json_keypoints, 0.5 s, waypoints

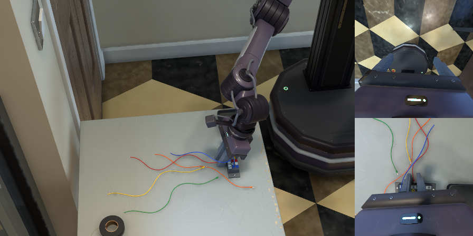R 621 -581 775, 4 -36 -93, -99 -11 0, 14. L 373 -40 729, 0 0 -100, 0 -100 0, 110. Camera 1499 -744 2027, -64 4 -77, 9 100 -3
{"right": {"points": [616.1, -538.1, 886.8, 637.4, -579.2, 774.8, 603.7, -582.7, 774.8]}, "left": {"points": [373.3, -40.4, 848.6, 373.1, -105.2, 728.4, 373.0, 24.8, 728.7]}}

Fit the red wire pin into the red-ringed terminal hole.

{"right": {"points": [616.0, -537.9, 886.2, 634.6, -579.2, 774.2, 606.2, -582.2, 774.2]}, "left": {"points": [373.5, -40.4, 848.6, 373.2, -105.1, 728.4, 373.1, 24.9, 728.8]}}
